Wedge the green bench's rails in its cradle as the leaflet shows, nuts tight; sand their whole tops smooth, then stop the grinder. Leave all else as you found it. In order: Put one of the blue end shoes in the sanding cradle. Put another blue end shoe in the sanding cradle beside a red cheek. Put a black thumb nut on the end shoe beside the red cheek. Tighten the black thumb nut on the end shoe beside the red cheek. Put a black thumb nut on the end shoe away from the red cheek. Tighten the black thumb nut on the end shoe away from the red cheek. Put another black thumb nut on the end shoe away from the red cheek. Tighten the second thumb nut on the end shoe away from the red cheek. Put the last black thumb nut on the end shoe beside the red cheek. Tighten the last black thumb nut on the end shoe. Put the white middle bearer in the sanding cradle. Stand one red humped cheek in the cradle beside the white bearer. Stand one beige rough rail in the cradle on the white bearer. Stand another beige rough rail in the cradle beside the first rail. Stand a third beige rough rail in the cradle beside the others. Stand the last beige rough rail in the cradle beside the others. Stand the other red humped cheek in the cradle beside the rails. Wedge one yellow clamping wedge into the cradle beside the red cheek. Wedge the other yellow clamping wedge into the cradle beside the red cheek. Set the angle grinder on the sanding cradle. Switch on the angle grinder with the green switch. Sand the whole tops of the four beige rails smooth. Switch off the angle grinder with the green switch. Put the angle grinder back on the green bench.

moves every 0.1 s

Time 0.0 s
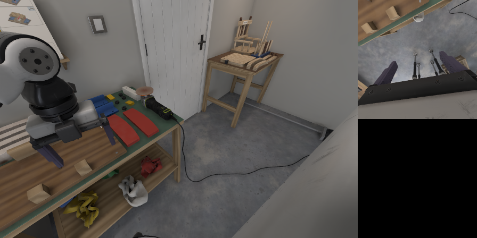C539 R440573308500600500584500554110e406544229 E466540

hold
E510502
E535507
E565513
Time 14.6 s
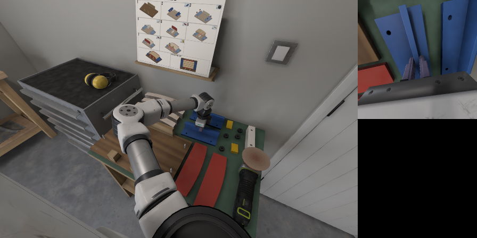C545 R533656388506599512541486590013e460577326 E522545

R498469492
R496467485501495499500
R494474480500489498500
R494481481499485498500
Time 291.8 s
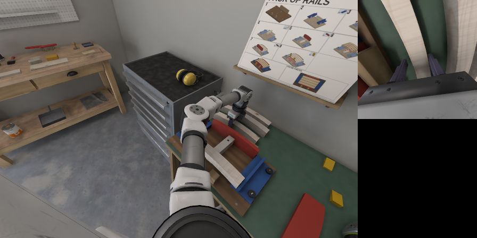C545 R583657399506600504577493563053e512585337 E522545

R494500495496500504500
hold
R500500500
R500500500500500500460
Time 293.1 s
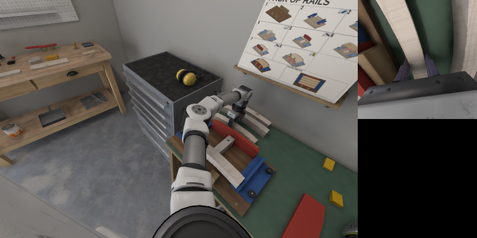C545 R581657397501600500577499564038e513585337 E522545

R500486500501500499500
R500472500503500498500
R501463502506500493500
R502462502509500489500
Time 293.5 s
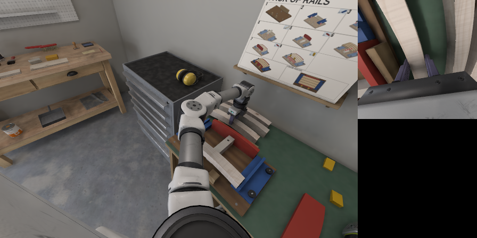C545 R581648397506600504577493563038e507580338 E522545

R502463502510500487500
R502464500510500487500
R499466497511500487500
R495468493511500487500e456496492
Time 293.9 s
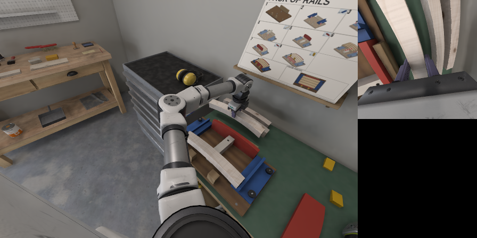C545 R581633397525595520573468560038e490575337 E522545

R491472487510500487500
R487477483510500487500
R484484480511501487500
R483490477511501487500
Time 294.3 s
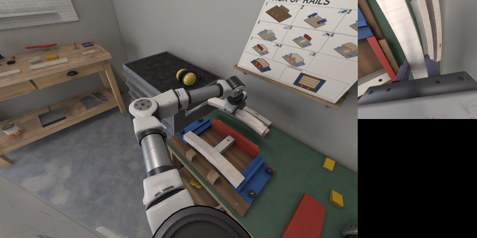C545 R577624392540585533566448554038e469575331 E522545

R483494476510500487500
R483495477509500488500
R490497485506501492500
hold
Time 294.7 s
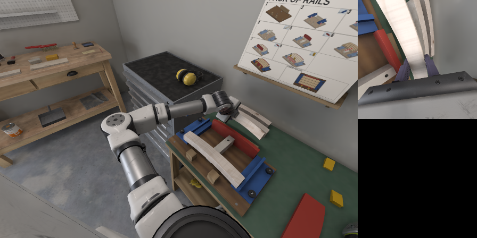C545 R569621382555570545554429545038e453582322 E522545

R500500500500500500500
hold
B499500500
B491499500
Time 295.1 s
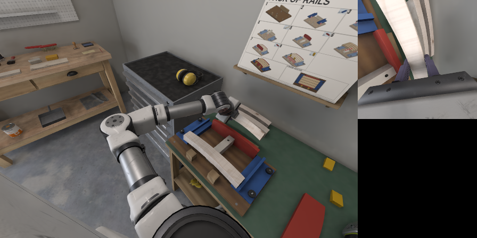C545 R569622382555570545554429545038e452582322 E522545

B478496500
B463494500
B452492500
B445491501
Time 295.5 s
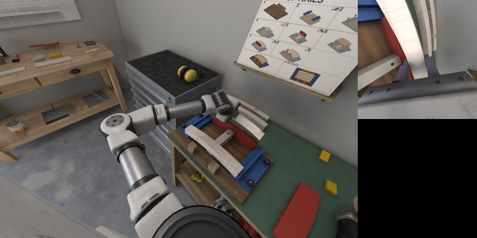C545 R569622382555570545554429545038e452582319 E522545

B444491501
B447491500
B456493500
B469495500
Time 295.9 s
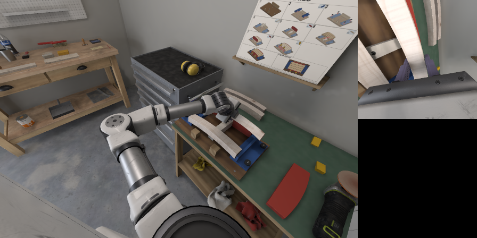C544 R569621382555570545554429545038e453582322 E522545

B484497500
hold
hold
hold
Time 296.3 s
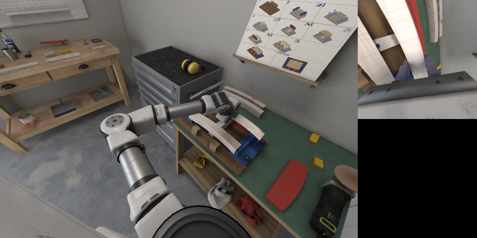C545 R569622382555570545554429545038e452582322 E522545

hold
hold
hold
hold
hold
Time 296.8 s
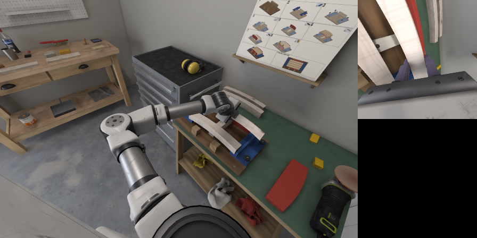C545 R569622382555570545554429545038e452582322 E522545

R498482498501500498500
R494466496503500496500
R483462489507500492500
R473471481510500488500
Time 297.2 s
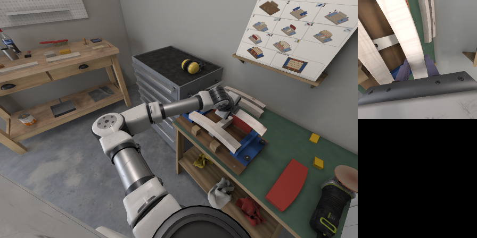C545 R566611380559565548550424541038e447580318 E522545

R464491480512500486500
R460510483512500486500
R461522486511500486500
R462526487511501486500
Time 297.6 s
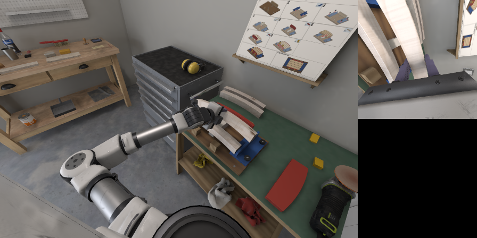C545 R549613372570542558532409527038e429599294 E522545

R463528487512501486500
R465529488512500486500
R472533492511500486500
R481538498511500486500
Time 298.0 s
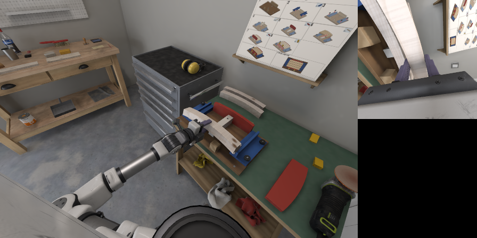C545 R535624368576519562515402511038e423610270 E522545

R493538502509500489500
R503533504506500492500
R505518503503500496500
R502505501
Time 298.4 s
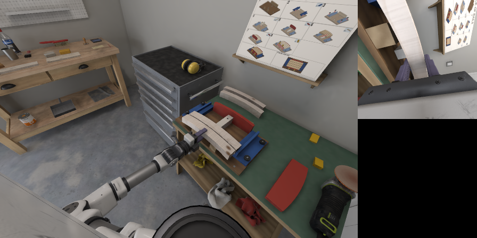C545 R533640369578500563500400500038e426618269 E522545

hold
R500498500500500499500
hold
hold
R501501500501500500500
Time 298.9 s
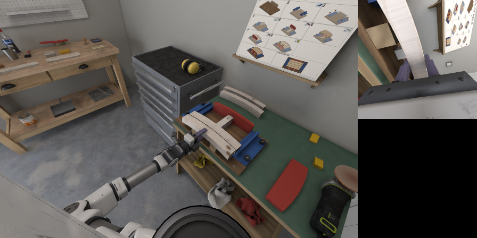C545 R533640369577500563500400500038e426618270 E522545

R503502501502499501500
R504502503
R504500503501500500500
R504499503
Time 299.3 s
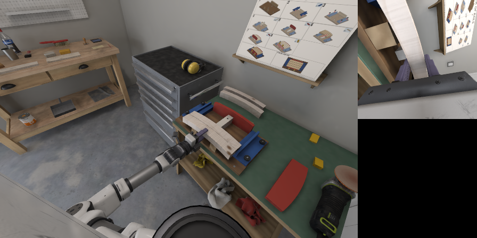C545 R535641370577500564501400498038e428620270 E522545

R504499503
R504499504
R504499504
R504499504
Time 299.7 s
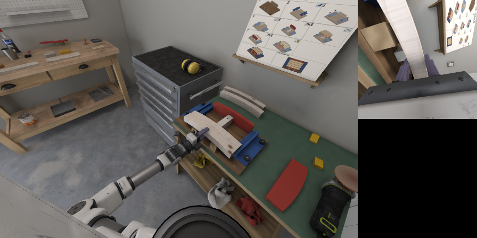C545 R536641372577500564501400498038e429622272 E522545

R504499503
R505499503
R505499503
R505499503
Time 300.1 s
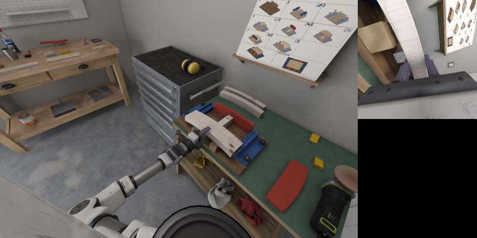C545 R538641373577500564501400498038e430623273 E522545

R504499504
R504499504
R504499504
R504499503
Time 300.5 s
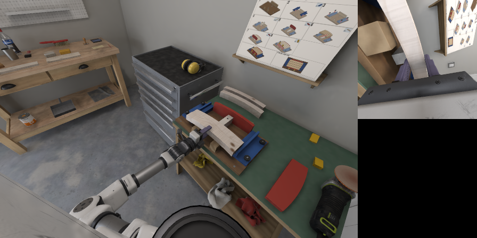C545 R540641375577500564501400498038e432625275 E522545

R505499503
R505499503
R504499504
R504499504
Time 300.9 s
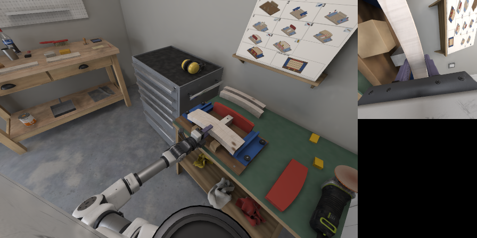C545 R542641376577500564501400498038e433626276 E522545

R504499504
R505499503
R504499503
R503501502
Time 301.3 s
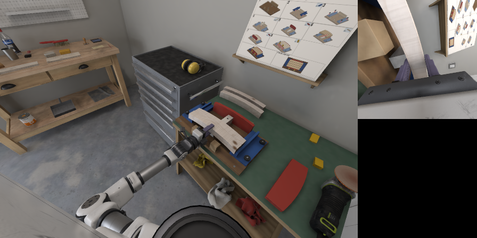C545 R544641378577500564501400498038e435627277 E522545

R502503501
hold
R500500500
hold
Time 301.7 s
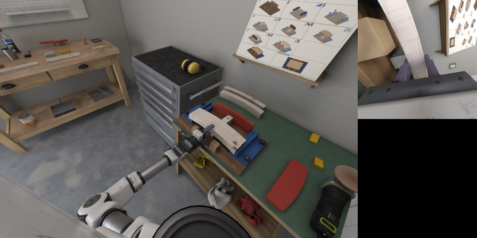C545 R544642378577500564501400498038e435628278 E522545

hold
R500500500500500500515
hold
hold
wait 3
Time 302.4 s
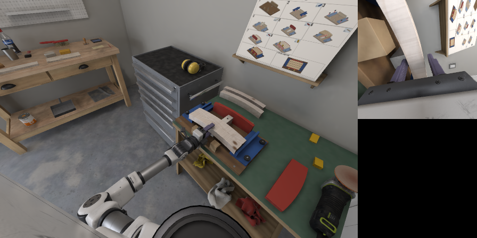C545 R544642378577500564501400498053e435628278 E522545

R498500499
R487499490
R475496482
R466489479
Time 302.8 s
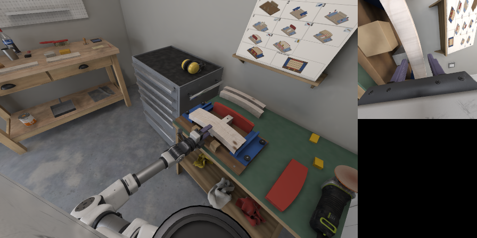C545 R539641374577500564501400498053e431624274 E522545

R465482479
R482475482499502501500
R503471486498504503500
R515477491495508505500
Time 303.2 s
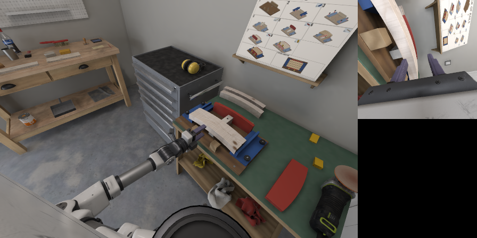C544 R531631366579502562503400500053e422610268 E522545

R516486494492511508500
R516489496491512509500
R517490496490511509500
R519489496489509510500
